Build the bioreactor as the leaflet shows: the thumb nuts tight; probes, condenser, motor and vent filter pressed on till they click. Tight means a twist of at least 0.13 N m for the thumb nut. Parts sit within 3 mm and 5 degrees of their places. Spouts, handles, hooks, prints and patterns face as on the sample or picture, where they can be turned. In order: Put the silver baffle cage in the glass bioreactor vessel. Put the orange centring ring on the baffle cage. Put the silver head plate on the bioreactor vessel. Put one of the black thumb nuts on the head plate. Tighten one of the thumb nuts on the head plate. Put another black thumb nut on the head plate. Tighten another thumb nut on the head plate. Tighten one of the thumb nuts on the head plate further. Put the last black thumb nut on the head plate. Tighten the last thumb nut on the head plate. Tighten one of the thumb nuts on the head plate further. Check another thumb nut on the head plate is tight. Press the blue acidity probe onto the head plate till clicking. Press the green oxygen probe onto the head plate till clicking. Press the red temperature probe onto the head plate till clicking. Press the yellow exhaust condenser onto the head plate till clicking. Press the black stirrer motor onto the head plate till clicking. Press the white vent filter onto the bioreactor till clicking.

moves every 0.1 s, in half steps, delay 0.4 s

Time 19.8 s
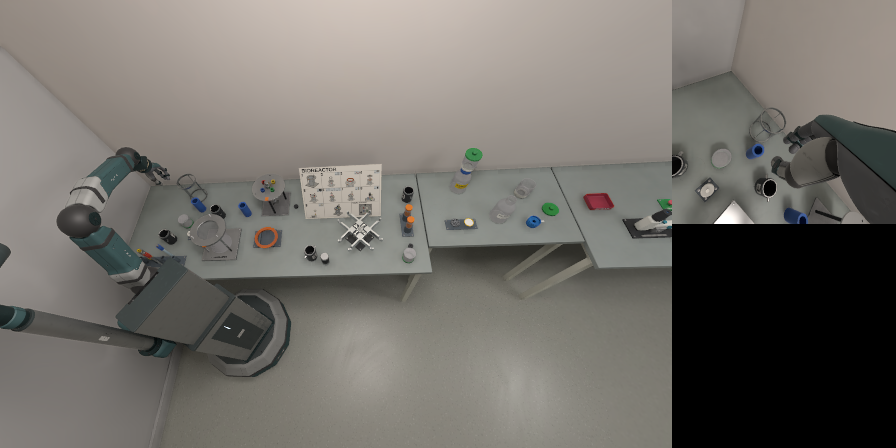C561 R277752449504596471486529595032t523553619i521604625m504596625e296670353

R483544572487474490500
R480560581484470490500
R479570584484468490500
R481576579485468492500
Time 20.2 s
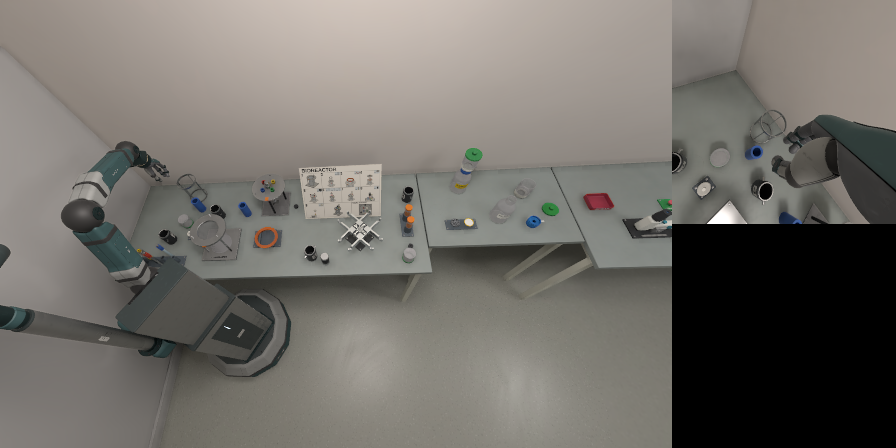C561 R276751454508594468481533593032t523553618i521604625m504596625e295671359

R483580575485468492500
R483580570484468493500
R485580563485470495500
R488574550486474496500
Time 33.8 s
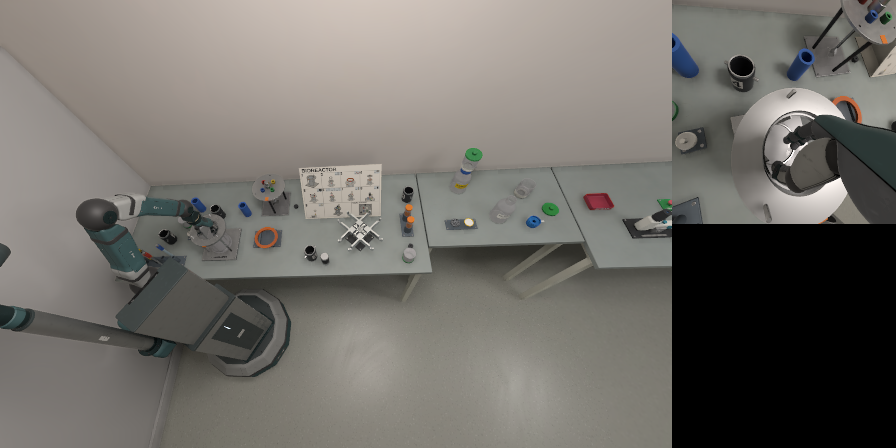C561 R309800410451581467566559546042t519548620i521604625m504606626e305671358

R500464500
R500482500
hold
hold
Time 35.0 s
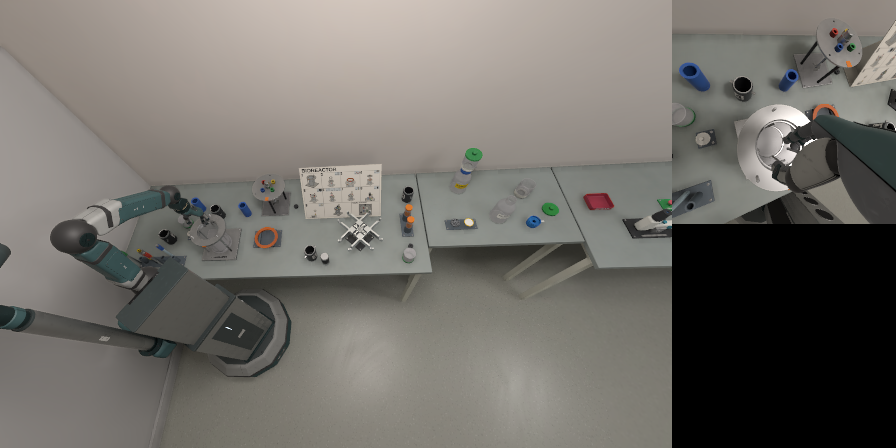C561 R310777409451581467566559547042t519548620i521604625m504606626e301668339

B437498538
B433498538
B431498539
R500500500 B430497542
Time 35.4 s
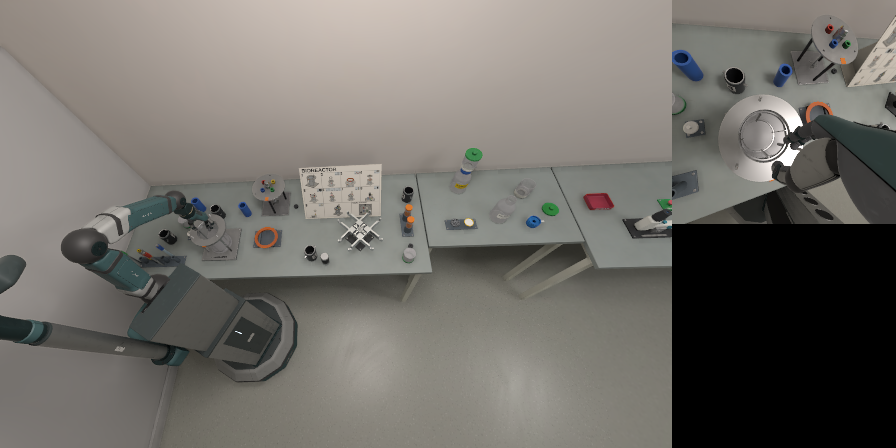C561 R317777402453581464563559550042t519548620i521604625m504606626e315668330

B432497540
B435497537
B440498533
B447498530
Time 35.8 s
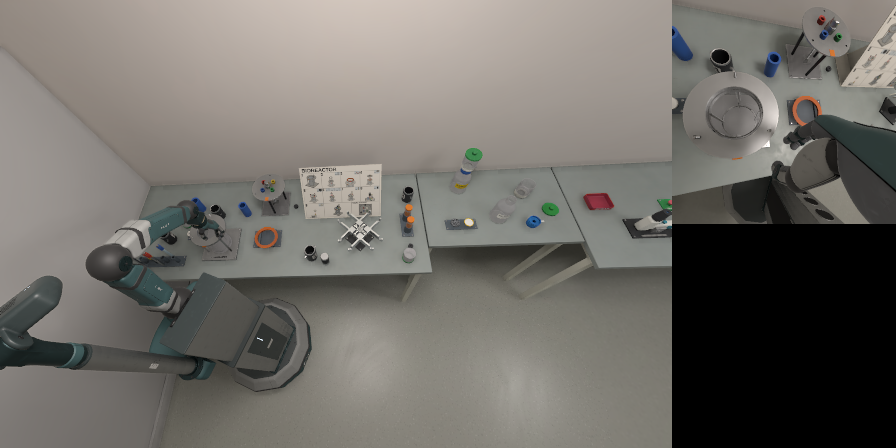C561 R335777388458581459556559558042t519548620i521604625m504606626e339668318

B454499526
B464499521
R498500501 B473499515
R498500501 B484499509
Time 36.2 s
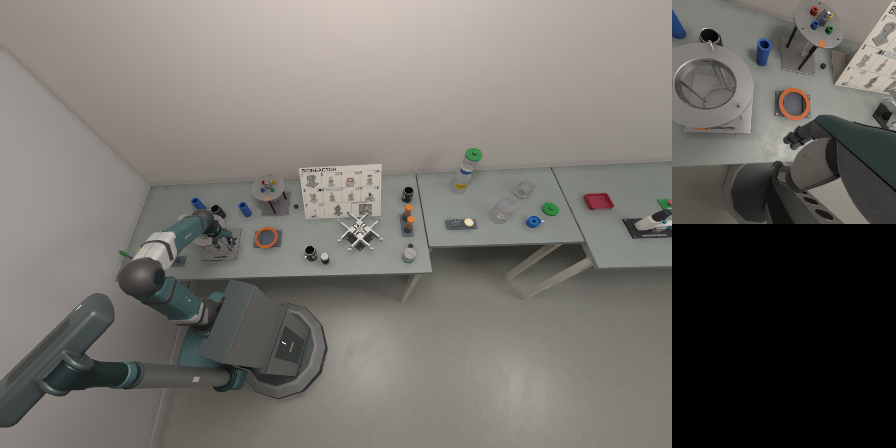C561 R352777377463581454549559564042t519548620i521604625m504606626e364668308

hold
hold
hold
hold
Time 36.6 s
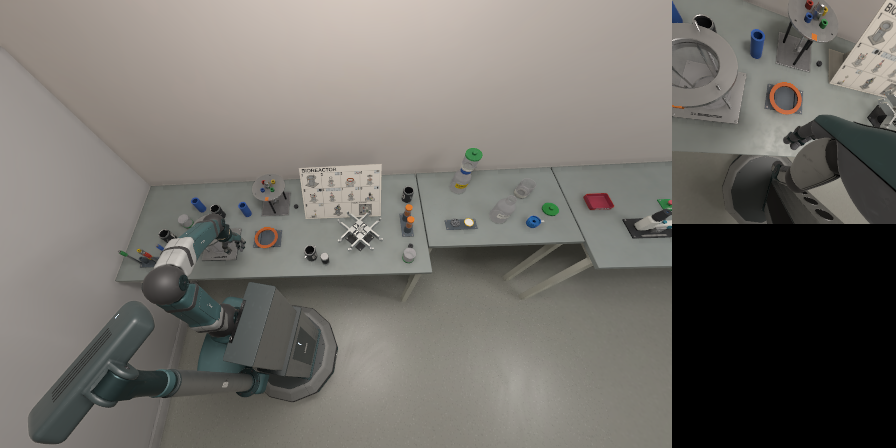C561 R363777372466581452545559567042t519548620i521604625m504606626e379668303

hold
hold
R500486506506496500500t499492502i500498500m500498499 B500500500
R503474513508494501500t496478505i500487500m500488499
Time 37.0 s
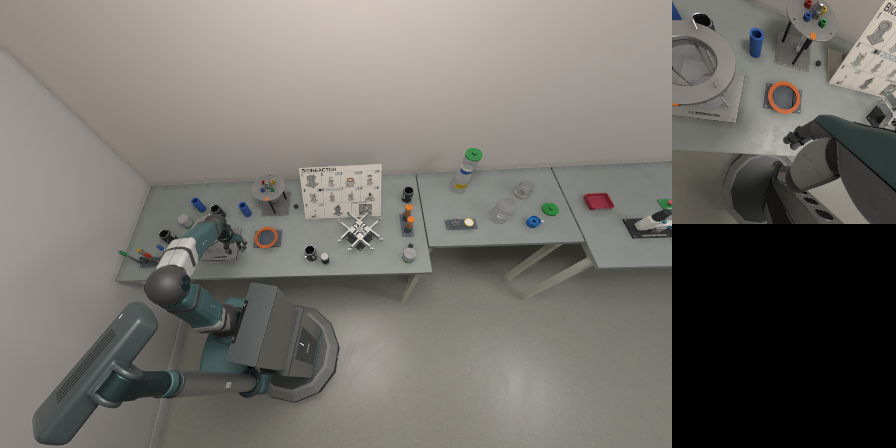C561 R364777372466581452545559567042t519548620i521604625m504606626e381668303

R509478532514492501500i500487500
R512492553518490500500i500489500m500488500
R516514574524488500500i500488500m500488500
R521532582530486498500i500487500m500488500
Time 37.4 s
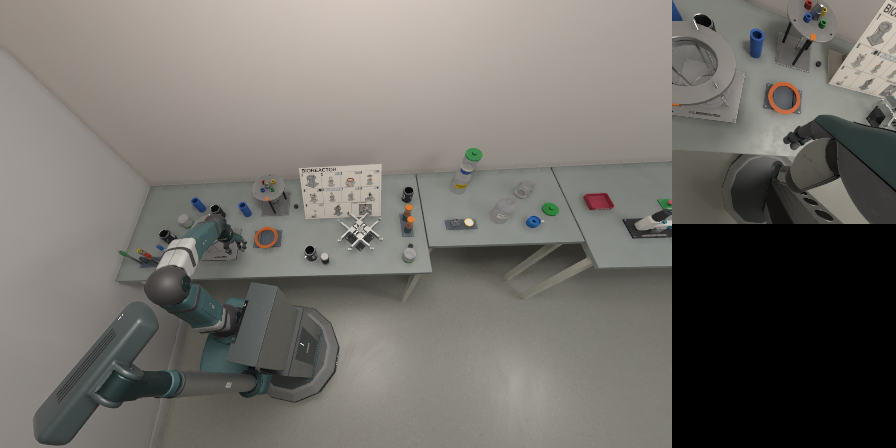C561 R364776372466581452544558568043t519547620i521603625m504605626e381668302

R522544587531484497500i500488500m500488500
R520552585533482495500i500488500m500488500
R521560582533482493500i500490500m500488500
R520562578533482493500i500495500m500489500
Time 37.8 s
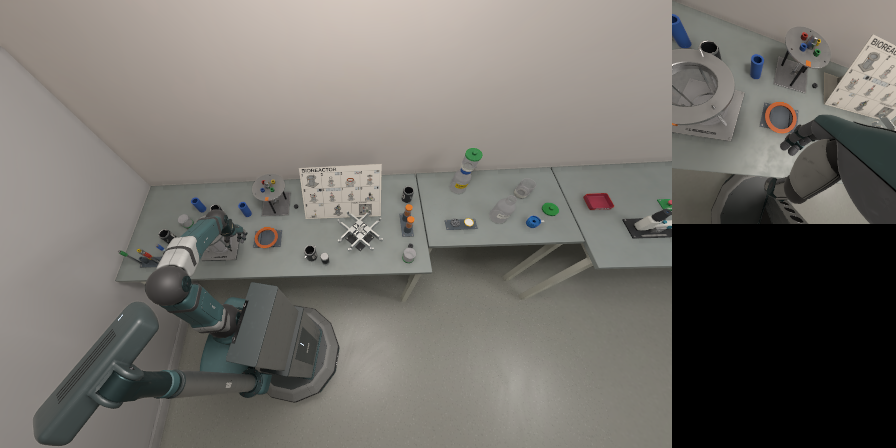C561 R366774381469586459539551577049t516527624i521589625m504592625e381668305

R520564575533482490500i500497500m500495500
R520566572532482488500t500501500m500501500
R519568568532484488500t500499500m500499500
R516572565534484487500
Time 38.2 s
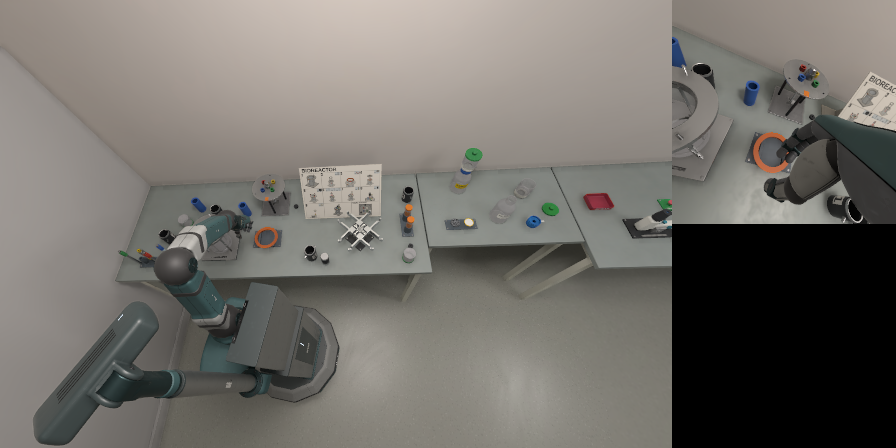C561 R371786401476595478529529591032t515526625i521571625m504575625e381670319

R515576561532484485500t500499500
R514578556531484484500
R511576546528486484500
R507572533525488486500
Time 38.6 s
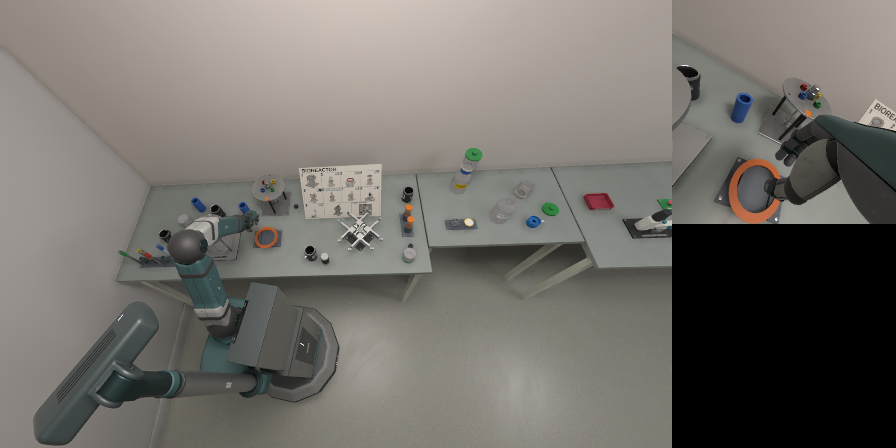C561 R375799418486599497518505598029t515526625i521568625m504571625e381677336

R506556519519492489500
R502540509515494493500
R500520503
R499508498
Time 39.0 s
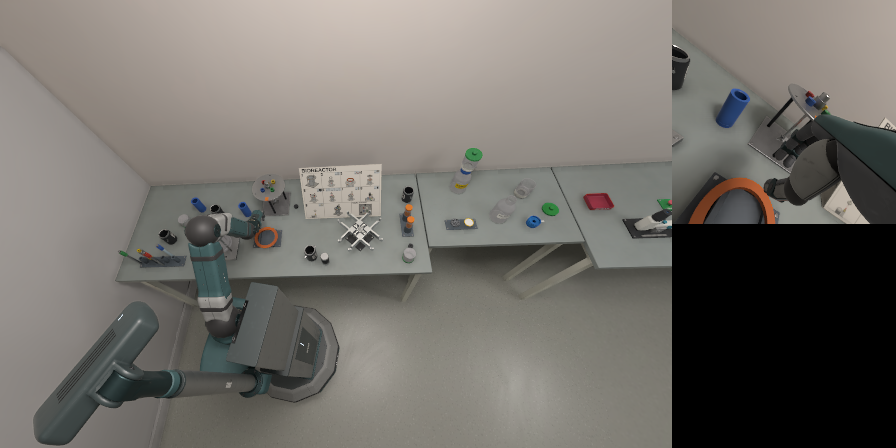C561 R378815430496598517506483598028t515525625i521568625m504569625e382689354

hold
hold
R503514500
R504530502
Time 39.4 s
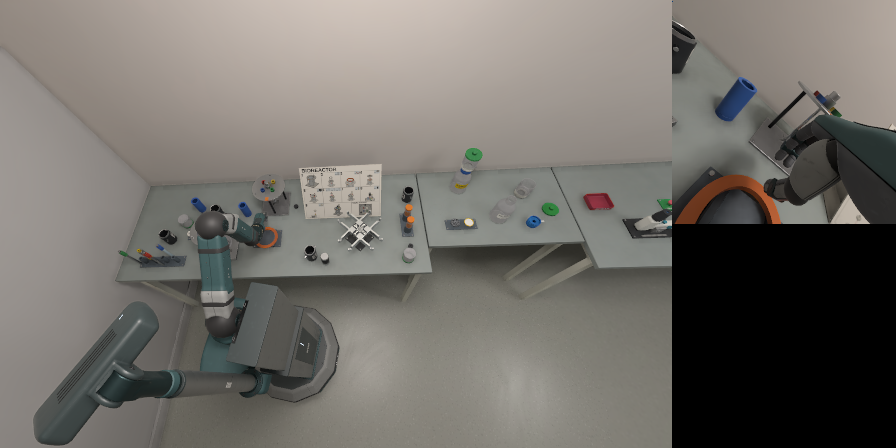C561 R378824434500596528500472596028t515525625i521568625m504568625e382698363

R504542502
R503546503500500500500
R501540502
R502530499
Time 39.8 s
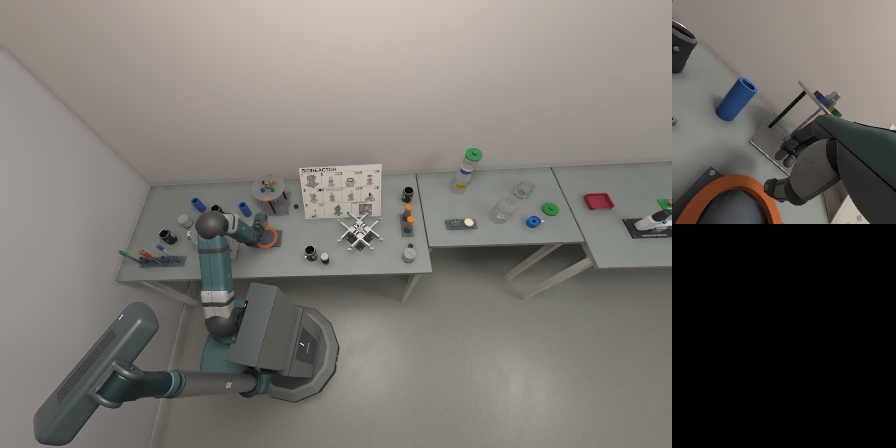C561 R378825434500596528500472596028t515525625i521568625m504568625e382699363

R502516499
hold
hold
hold
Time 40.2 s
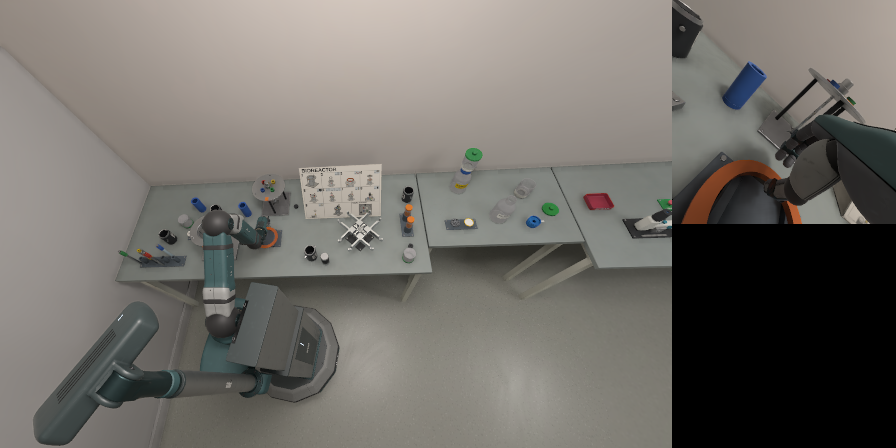C561 R379834434500596527501473596028t515525625i521568625m504568625e382706369

Rt500505500i500495500m500495500
hold
Rt500505500i500494500m500495500
Rt500505500i500494500m500495500
Rt500505500i500494500m500495500
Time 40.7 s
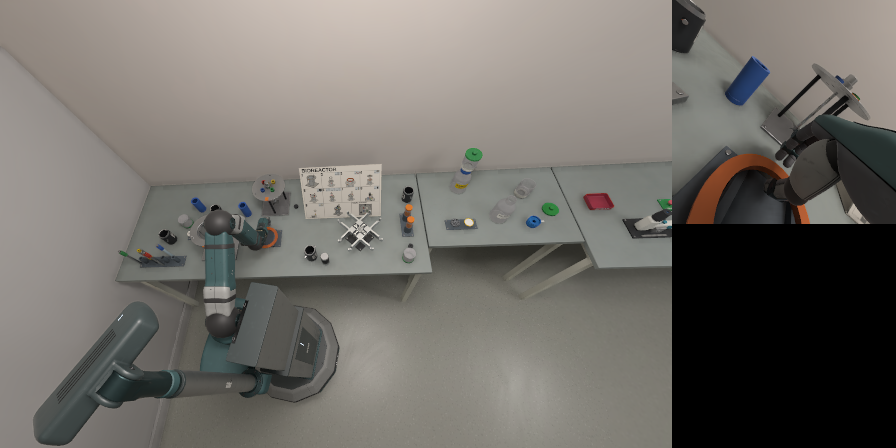C561 R379836434500596527501473596028t515525625i521568625m504568625e382708370

Rt500505500i500494500m500495500
Rt500503500m500495500
Rt500502499i500498499m500499499
Rt500507498i500496498m500499499
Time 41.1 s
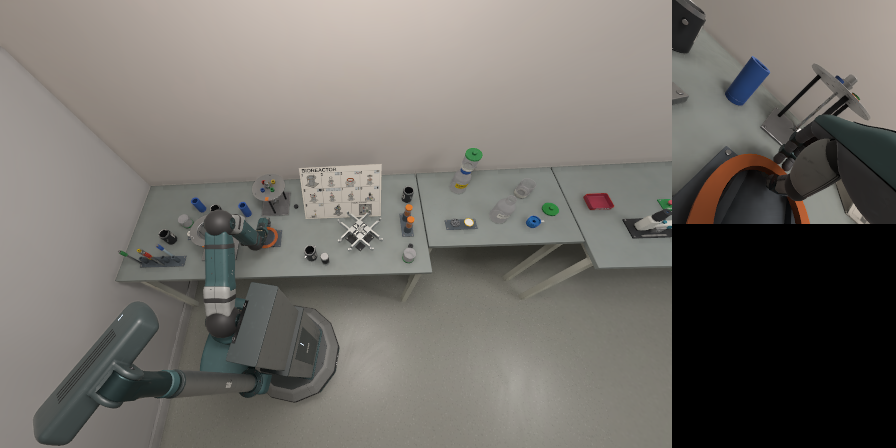C561 R379836434500596527501473596015t515532625i521561626m504562625e382708370

Rt501511496i500493497m500498498
Rt501513496i499492497m500497498
hold
Rm500496499
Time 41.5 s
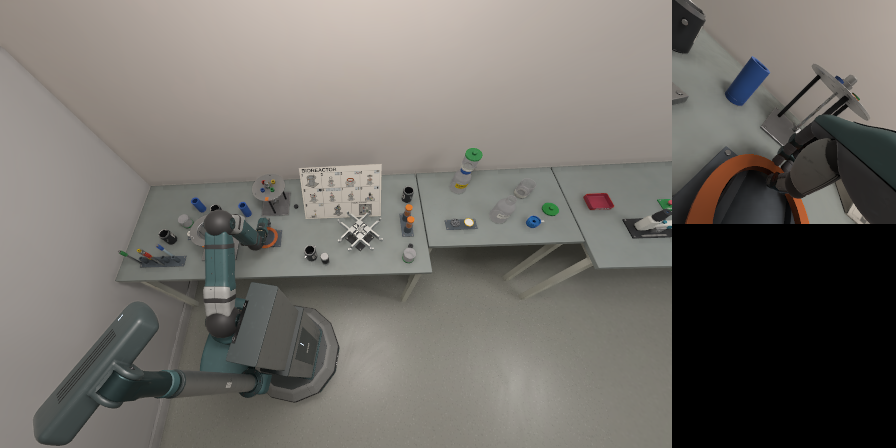C561 R379836434500596527501473596011t515532625i521558626m504559626e382708370

hold
hold
R500482500
R498462501
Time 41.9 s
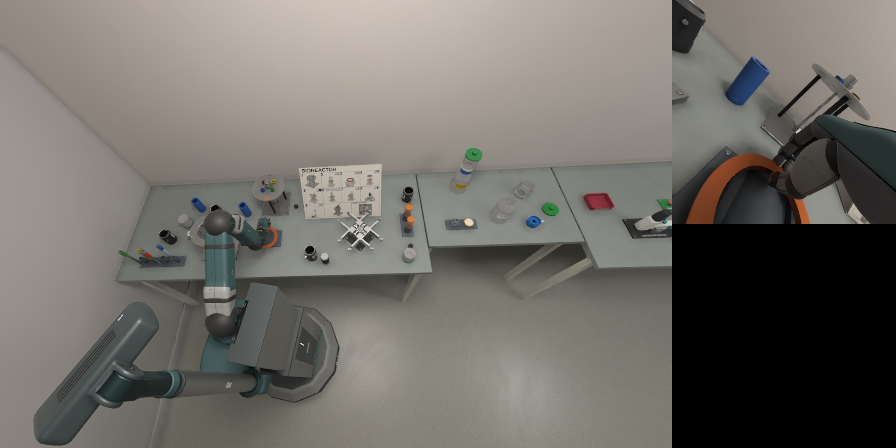C561 R379836434500596527501473596009t515534624i521558625m504559625e382708370

R500438500
R497420500
R493406498497498500500
R485400497496496501500
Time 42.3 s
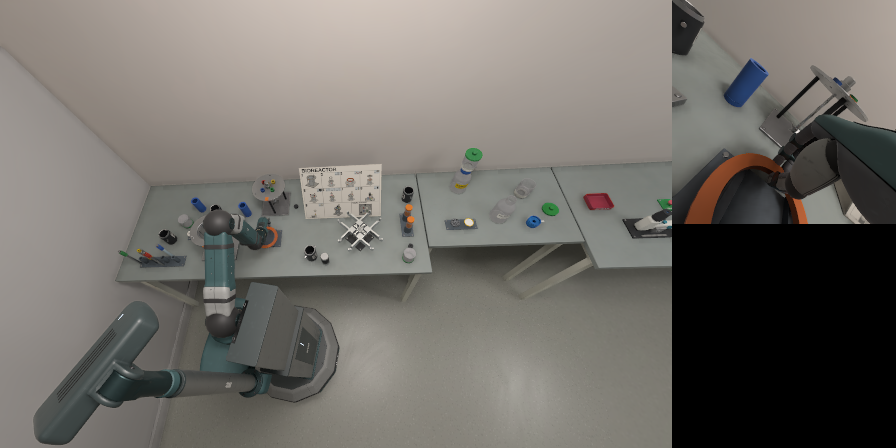C561 R379834434500596528501472596009t515534624i520558625m504559625e382707369

R475398498496494501500
R463400497496492501500
R451406495496490501500
R439414494497488500500
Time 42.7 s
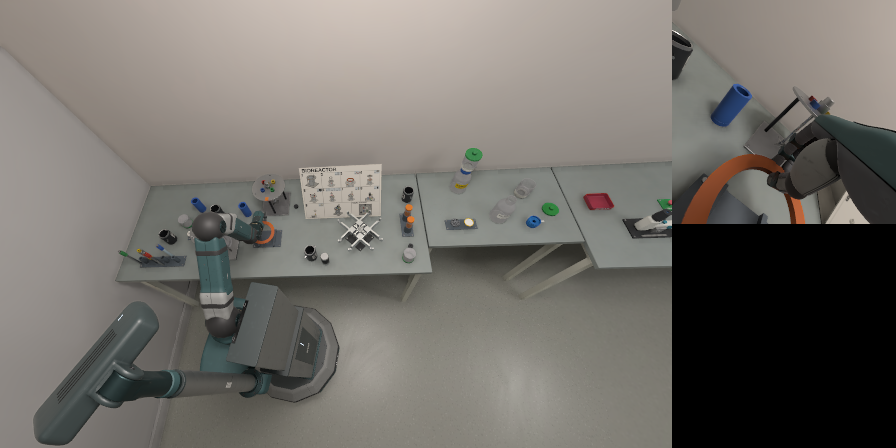C561 R378816434500596527500473596009t515534624i520558625m504558625e382694359

R428424493496484498500
R418430494496482498500
R411442492496482501500
R404452490496482501500
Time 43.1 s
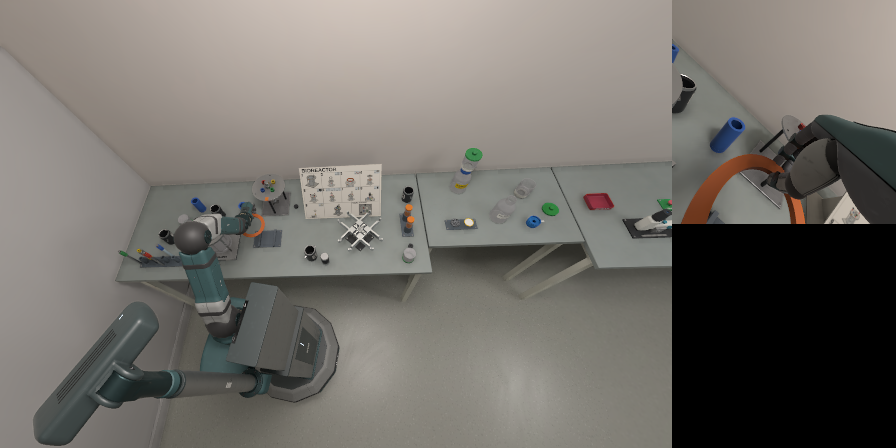C561 R370796433498597524494476597009t515534624i520558625m504558625e379681343

R399462489496480501500
R393472489496478498500
R392484487496478498500
R392496487497478500500
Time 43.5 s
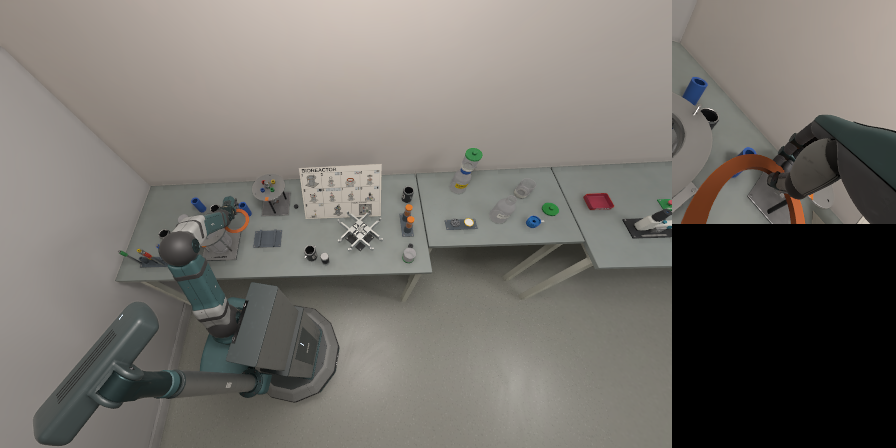C561 R355783431497598521483478596009t515534624i520558625m504558625e376675332

R393512489497480500500
R399528489497482500500
R420546490497486500500
R445556492497490500500
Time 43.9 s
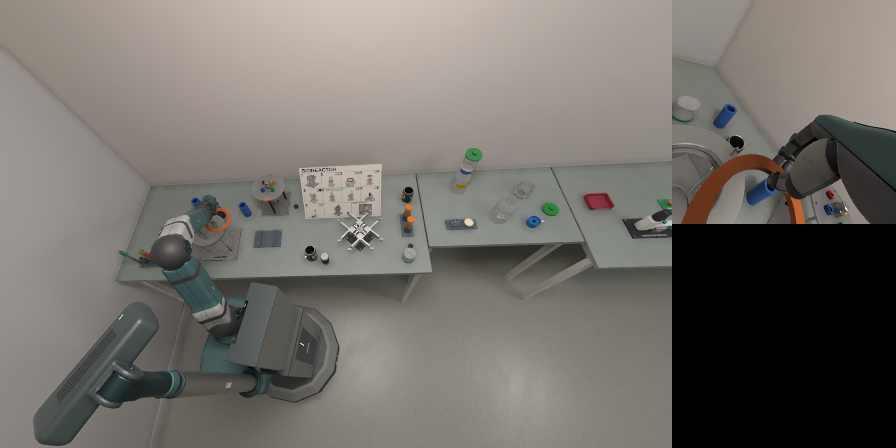C561 R331777428494598517467482592009t515534624i520558625m504558625e371674329

R472550495
R490538498
R497520500
R499506498
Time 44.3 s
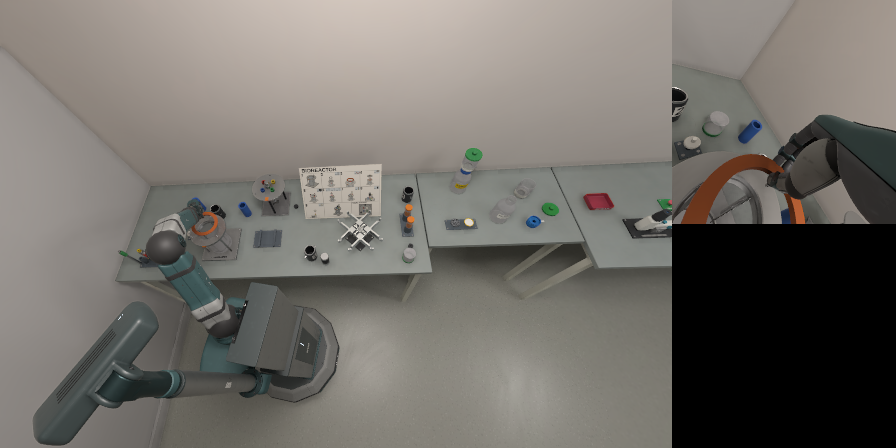C561 R313784426493599514455484588009t515534624i520558625m504558625e363678335

hold
hold
R499510498500496497500
R499520498500494494500
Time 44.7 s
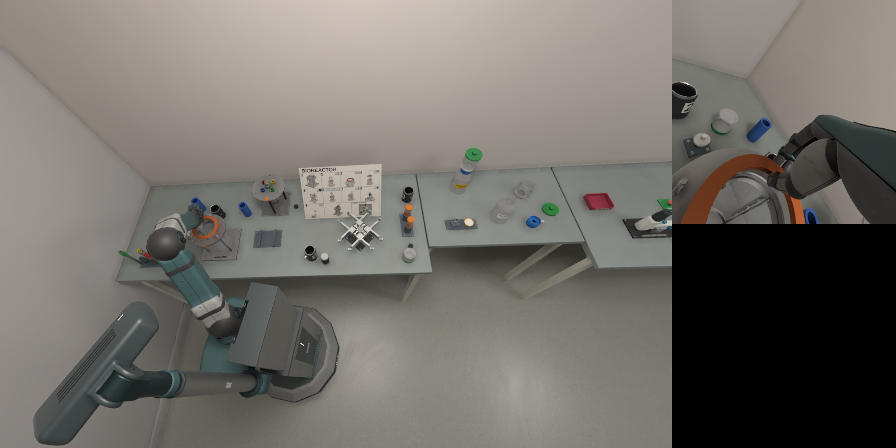C561 R311791426493599514454484588009t515534624i520558625m504558625e360682339

R499522498502494496500
R499518498
R500516500
R500512500499500498500
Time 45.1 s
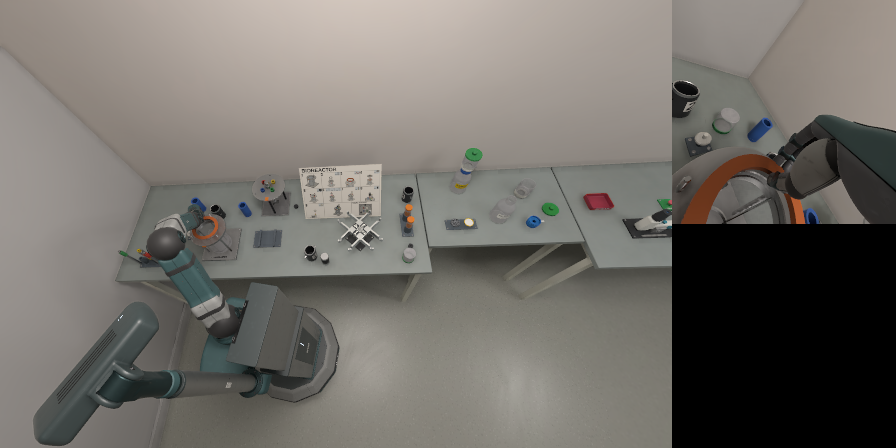C561 R311792426494599514453485587009t515534624i520558625m504558625e360682339

R500508500
hold
R502504499500500500500
hold
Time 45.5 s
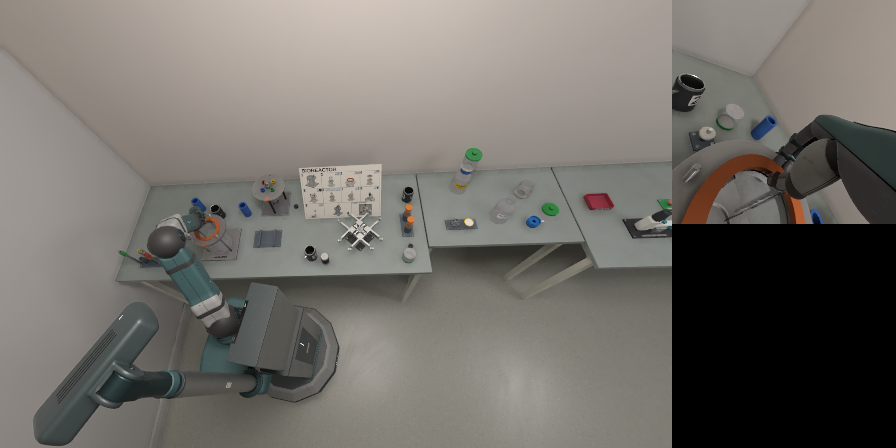C561 R311796426495599515451485586009t515534624i520558625m504558625e358684342

hold
R500500500500500500500
hold
hold
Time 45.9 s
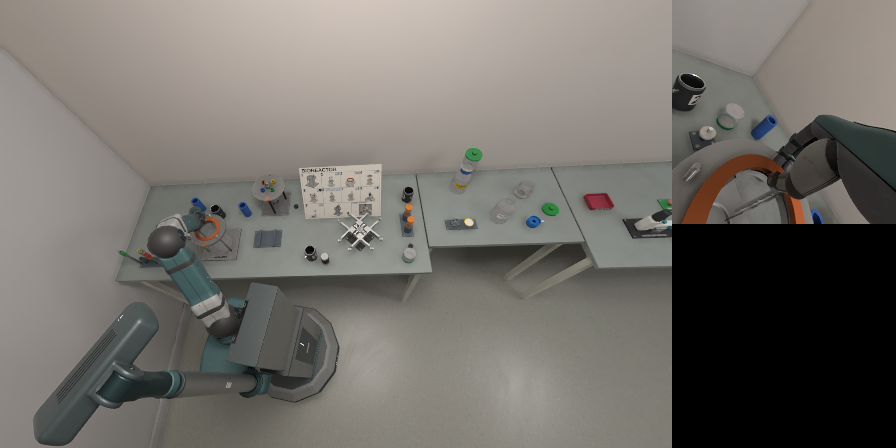C561 R311796426495599515451485586009t515534624i520558625m504558625e358684342

hold
Rt500510497i500494499
Rt500504499i500498499m500499499
Rt500499500i500501500m500501500
Rt500497500i500503500m500503500
Rt500496500i500505500m500505500
Rt500493500i500509500m500508500
Rt500495500
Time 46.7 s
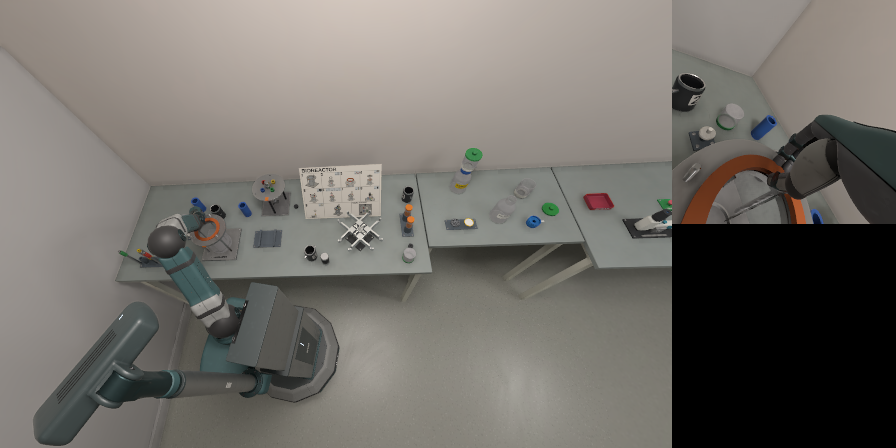C561 R311796426495599515451485586010t515533624i521558626m504558625e358684342

Rt500498500i500504500
hold
hold
hold
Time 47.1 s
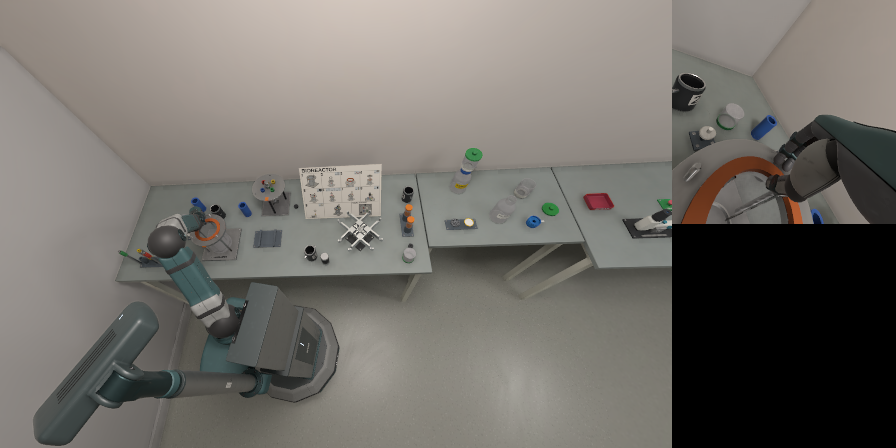C561 R311796426495599515451485586020t515529625i521563625m504563625e358684342

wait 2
R500492500
R500480500499500498500
R502466499
R500456500
R500458500
R500468500
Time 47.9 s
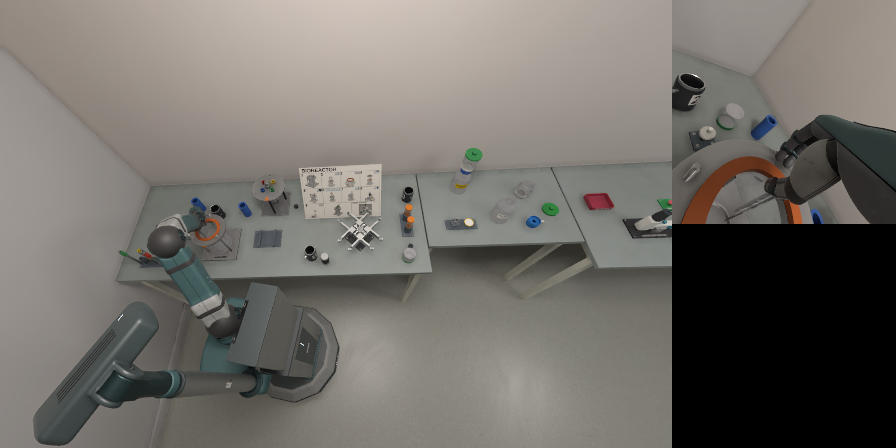C561 R311796426495599515451485586026t515527625i521567625m504567625e358684342

R500482500
hold
hold
hold
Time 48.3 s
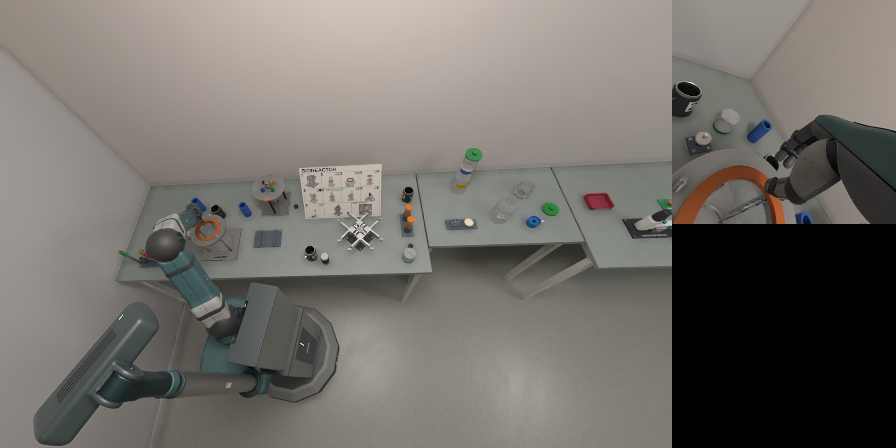C561 R311788425496599514451485586026t515527625i521567625m504567625e361681337

Rt500499500i501501500
Rt500493501i501509502m500504501
Rt500480502i502521503m501516503
Rt500469500i502532500m502529502
Rt500469497i502529496m502531499
Ri501518496m502524497
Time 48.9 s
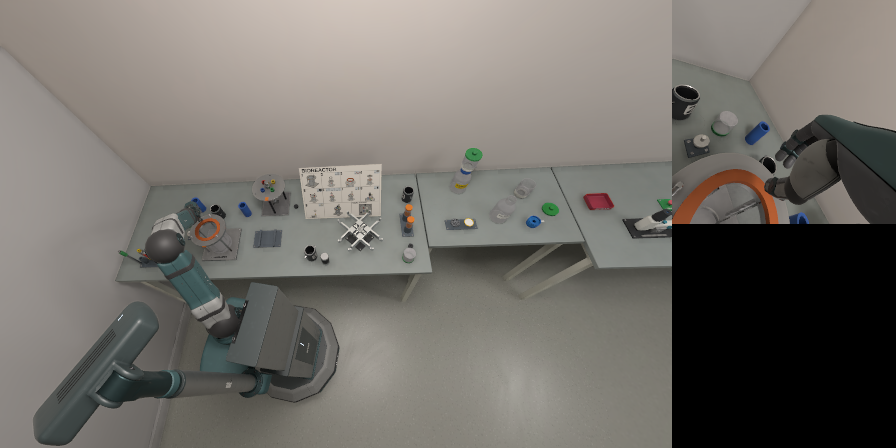C561 R311785426496599514451485586026t515526625i521568625m504568625e361680336

hold
Rt501496499
hold
Rt500501500i500499500m500499500
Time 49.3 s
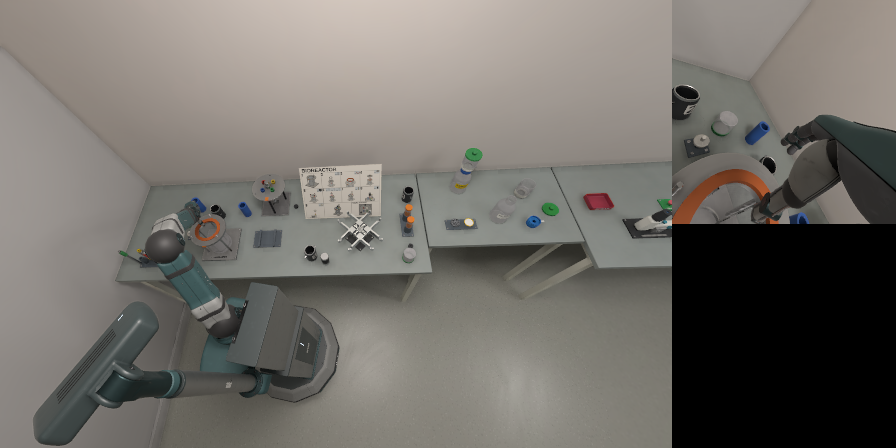C561 R311785425496599514451485586083t515498626i523598627m505594628e361680336

R503490500504500502500t500517501i500488501m500488500
R508474503508502503500i500486501
R525462513512506505500t500515500i500487500m500488500
R545456528516510507500t500513500i500488500m500488500
R564458540521514509500t500508500i500488500m500488500
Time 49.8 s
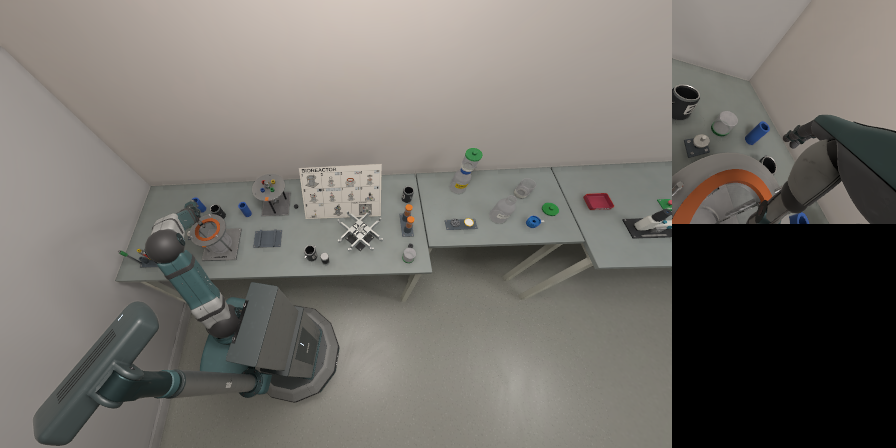C561 R311785425496599514451485586096t515488623i524606624m507606625e361680336

R576462548523516509500t500506500i500494500m500489500
R584472552523518509500i500495500m500495500
R587480555526518509500i500499500m499500500
R588486556526518506500t500506500i500497500m500499500
